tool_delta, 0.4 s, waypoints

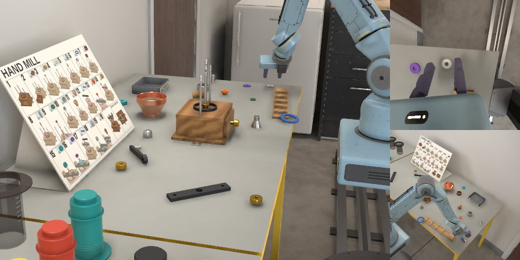R 313 505 1960, 0 81 59, 100 -1 1, 41. Base. Camera 1312, 1 35 94, 100 -2 0

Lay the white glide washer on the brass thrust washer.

R483488522500500500500
